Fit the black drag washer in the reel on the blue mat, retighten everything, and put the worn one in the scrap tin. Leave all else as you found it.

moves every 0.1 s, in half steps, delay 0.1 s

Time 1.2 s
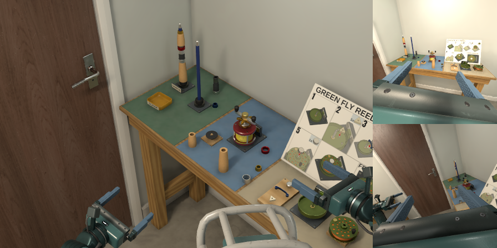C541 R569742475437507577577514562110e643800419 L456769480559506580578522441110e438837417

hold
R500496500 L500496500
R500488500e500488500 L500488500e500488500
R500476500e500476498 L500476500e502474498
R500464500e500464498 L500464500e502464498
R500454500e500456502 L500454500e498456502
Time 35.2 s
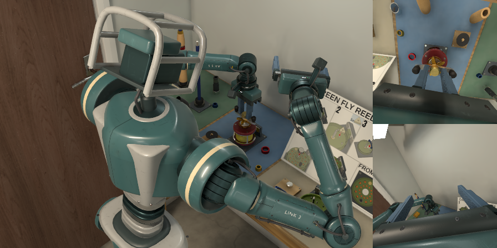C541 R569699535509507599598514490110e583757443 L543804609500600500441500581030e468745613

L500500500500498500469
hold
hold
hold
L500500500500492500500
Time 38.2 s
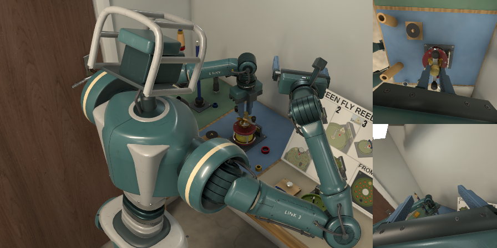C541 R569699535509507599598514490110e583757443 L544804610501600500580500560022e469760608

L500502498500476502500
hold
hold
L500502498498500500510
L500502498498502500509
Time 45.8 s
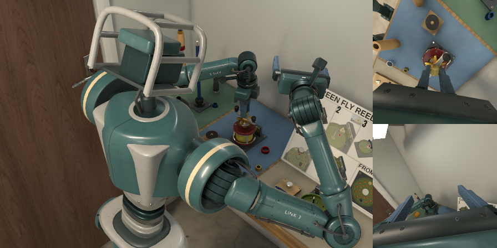C541 R569699535509507599598514490110e583757443 L543801610500600500543500590022e469761607

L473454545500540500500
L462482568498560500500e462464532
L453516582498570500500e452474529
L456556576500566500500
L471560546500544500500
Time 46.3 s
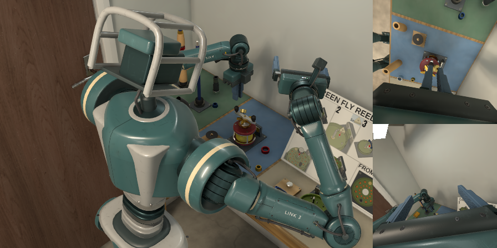C541 R569699535509507599598514490110e583757443 L536794623500600500576500566007e463753613

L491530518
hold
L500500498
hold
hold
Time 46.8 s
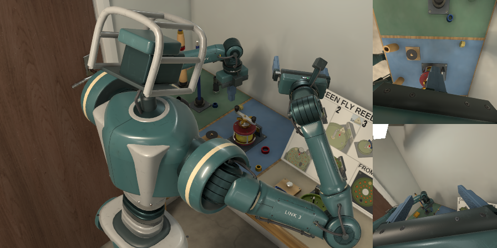C541 R569699535509507599598514490110e583757443 L532801629500600500587500550000e459754614

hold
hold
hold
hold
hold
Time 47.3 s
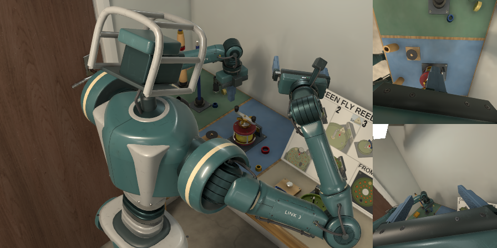C541 R569699535509507599598514490110e583757443 L532802629500600500587500550000e459755614

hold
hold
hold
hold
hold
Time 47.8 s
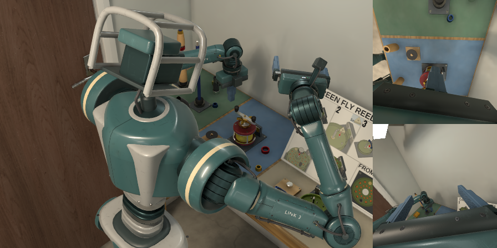C541 R569699535509507599598514490110e583757443 L532802629500600500587500550000e459755614

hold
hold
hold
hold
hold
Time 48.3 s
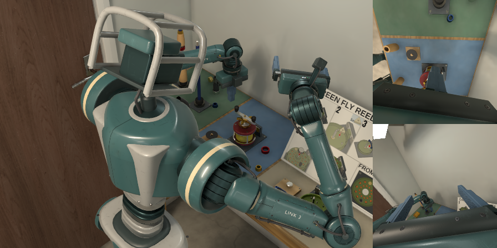C541 R569699535509507599598514490110e583757443 L532802629500600500587500550000e459755614

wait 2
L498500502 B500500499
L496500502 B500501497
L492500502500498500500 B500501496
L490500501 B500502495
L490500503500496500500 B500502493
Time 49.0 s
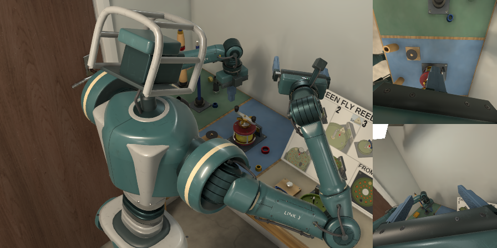C541 R569699534510507599598514489110e582757442 L532802629500600500587500550000e459755615

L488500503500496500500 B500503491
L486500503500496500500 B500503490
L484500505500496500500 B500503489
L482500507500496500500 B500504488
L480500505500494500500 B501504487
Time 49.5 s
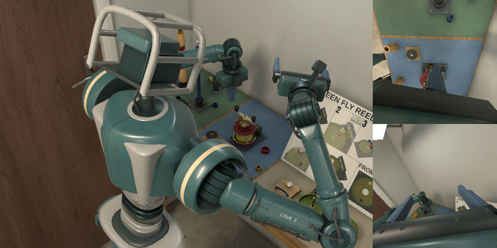C541 R569699532513507599598514486110e580757439 L532802629500600500587500550000e459755617

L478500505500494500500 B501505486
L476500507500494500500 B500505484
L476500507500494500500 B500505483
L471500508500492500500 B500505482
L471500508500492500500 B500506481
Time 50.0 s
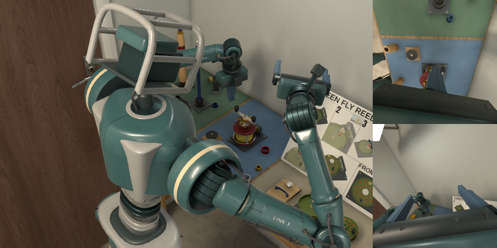C541 R570699528518507598597514481110e575757435 L532802629500600500587500550000e458755621

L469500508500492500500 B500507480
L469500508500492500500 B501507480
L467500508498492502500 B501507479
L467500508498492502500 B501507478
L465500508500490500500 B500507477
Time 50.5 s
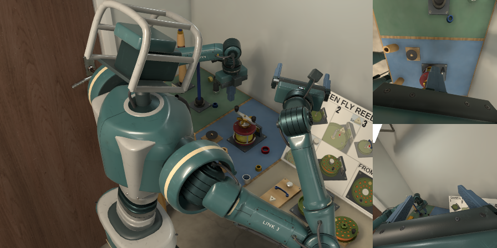C541 R570699523526507596595514474110e568757430 L532802629500600500587500550000e457755626

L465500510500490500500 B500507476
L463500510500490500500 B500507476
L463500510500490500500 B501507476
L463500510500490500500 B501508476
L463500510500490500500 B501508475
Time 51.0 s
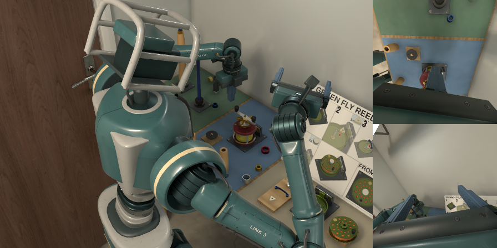C541 R570699517534507594593514465110e560757424 L532802629500600500587500550000e457754632

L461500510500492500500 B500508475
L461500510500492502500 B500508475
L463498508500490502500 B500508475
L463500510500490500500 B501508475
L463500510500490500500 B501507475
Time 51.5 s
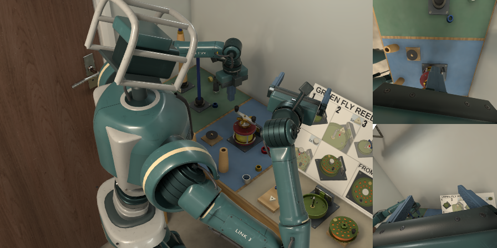C541 R569699510543507590589514457110e551757419 L532802629499600500587501550000e458752638

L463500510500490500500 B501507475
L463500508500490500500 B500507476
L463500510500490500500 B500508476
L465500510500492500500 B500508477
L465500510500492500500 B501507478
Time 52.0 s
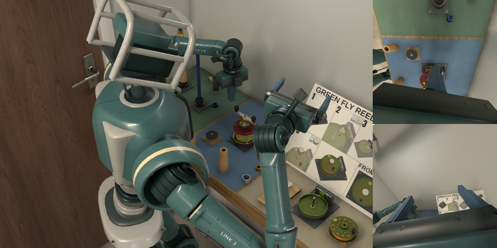C541 R568699504551507586585514449110e541757415 L533802629500600500587500550000e459748644

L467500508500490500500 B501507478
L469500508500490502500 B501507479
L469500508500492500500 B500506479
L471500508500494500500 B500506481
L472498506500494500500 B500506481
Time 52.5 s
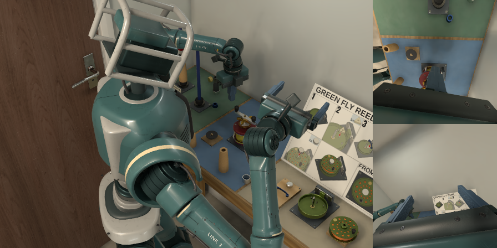C541 R566699499558507581580514442110e532757412 L533802629500600500587500550000e461742649

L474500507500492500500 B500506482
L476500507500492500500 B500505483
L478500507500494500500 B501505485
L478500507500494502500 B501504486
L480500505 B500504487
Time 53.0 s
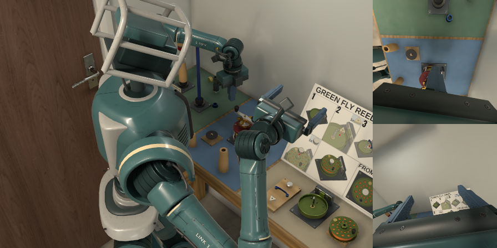C541 R565699494563507577576514437110e525757410 L533801629500600500587500550000e462736653

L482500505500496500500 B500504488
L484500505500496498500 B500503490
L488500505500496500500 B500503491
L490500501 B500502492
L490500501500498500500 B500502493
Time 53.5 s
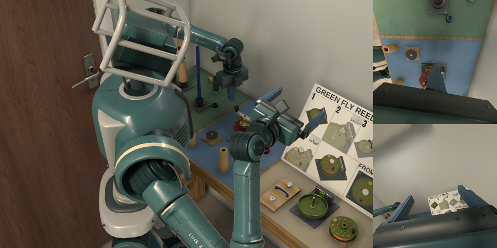C541 R564699492566507575573514434110e520757409 L533802629500600500587500549000e464732655

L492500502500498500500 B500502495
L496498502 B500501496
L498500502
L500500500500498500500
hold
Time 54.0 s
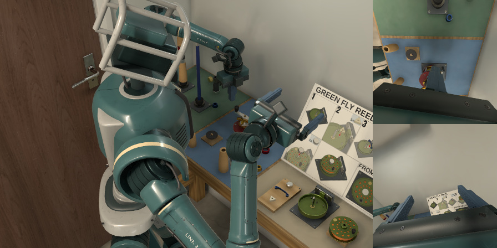C541 R563699490567507573572514432110e518757409 L533802629500600500587500549000e465730655

hold
L499490514502522500532
L496480528504544498500
L494470544504564498500
L493464552506580500500
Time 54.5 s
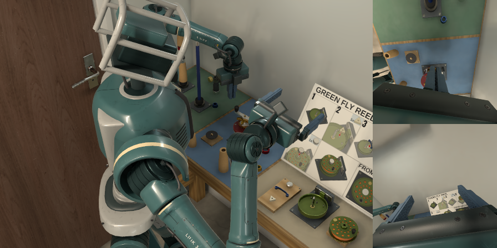C541 R563699490567507573572514432110e518757409 L533800631500600502593499535007e464728655

L495462556508586502500
L495462556508586502500
L493460558508588502500
L491460558510588505500
L493460558512588507500
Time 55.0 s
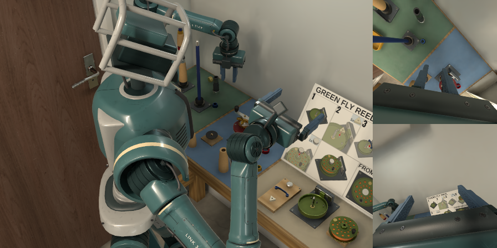C541 R563699490567507573572514432110e518757409 L531789646502600508592501460032e457720655

L495462556510588509500
L493462556510588509500
L493462556512586509500
L493460556511586511500e484490495
L493460558511586513500e486498497
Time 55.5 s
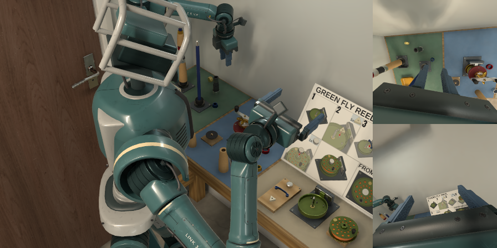C541 R563699490567507574572514432110e518757409 L529779661505599516535513407032e452713653

L493462558513586515500e488490495
L493462558513586515500e492488496
L493466558513586517500
L491476560513584517500
L487508559511568515500
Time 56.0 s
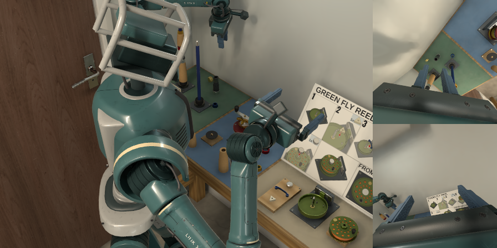C541 R563699490567507574572514432110e519757409 L527769677507597523456524413032e449711652

L483538557509550511500
L483562549506528506500
L484574537
L484582531
L484580531
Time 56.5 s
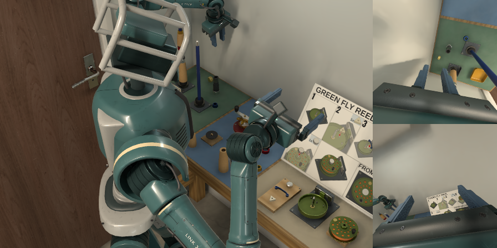C541 R563699490567507574572514432110e519757409 L523779691509596526425523439032e449711652

L486566527
L489548519
L493528510
hold
hold
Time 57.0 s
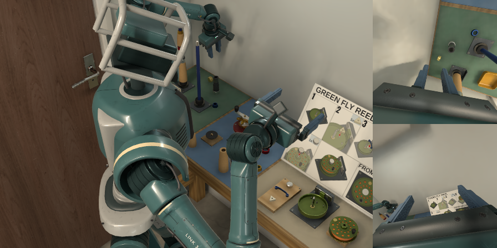C541 R563699490567507574572514432110e519757409 L520795697509596526425524438032e452714653

hold
L497524510502502502500
L493550520502506502500
L489570523500508502500
L488576527500508502500
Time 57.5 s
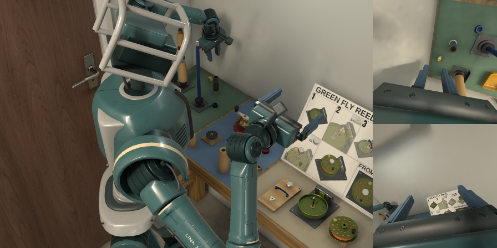C541 R563699490567507574572514432110e519757409 L519802699508596527423523441032e453716654

L488580527502508502500
L488578527502508502500
L491562520500506502500
L495544512500504500500
L498534506
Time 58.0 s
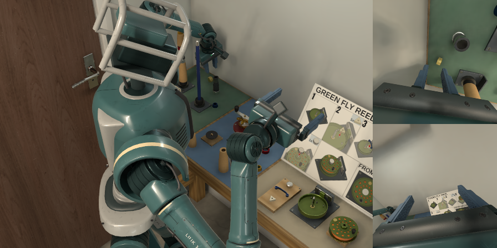C541 R563699490567507574572514432110e519757409 L517821706508596526419522446032e460726655

L500532502
L500532500
L500530502
L500528502
L500526500
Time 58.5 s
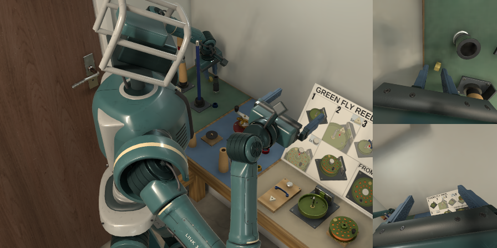C541 R563699490567507573572514432110e519757409 L516830706509596526419522446032e463731655

L500516500
L500506500
hold
hold
L500504498
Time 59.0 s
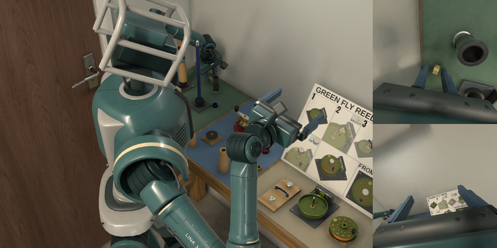C541 R563699490567507573572514432110e519757409 L516833706509596527419522446032e465734655

L500510496500500500468
hold
hold
hold
hold
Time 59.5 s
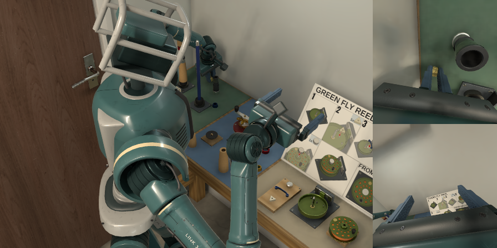C541 R563699490567507573572514432110e519757409 L517834706509596526419522446013e465735655

hold
L500496500
L500480500
L500464500
L500454502
L500452502
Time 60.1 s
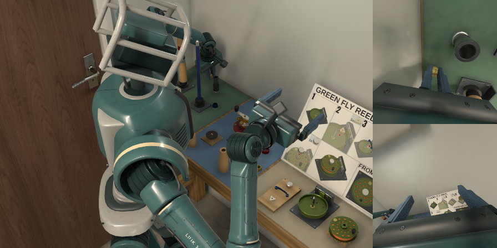C541 R563699490567507573572514432110e519757409 L516829706509596527419522446013e463732655

L500456500
L500462500
L500476500
hold
hold
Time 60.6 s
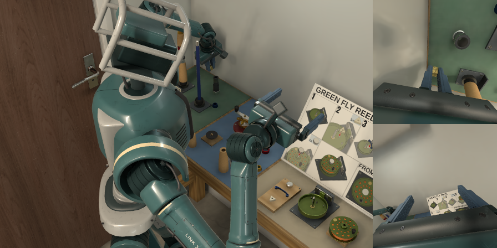C541 R563699490567507573572514432110e519757409 L516820706509596527419522446013e460726655

hold
L507476488
L511448475500496500500
L516428465500494498500
L518422461498494498500e472470494
L518418461498494498500
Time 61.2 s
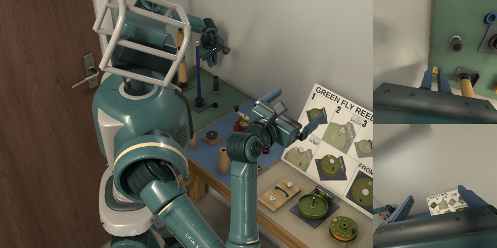C541 R563699490567507573572514432110e519757409 L518810701509596527420523445013e457720655

L518418461498494500500
L522422457500496500500
L529426452500498500500
L538440438498506504500
L548452427498516508500
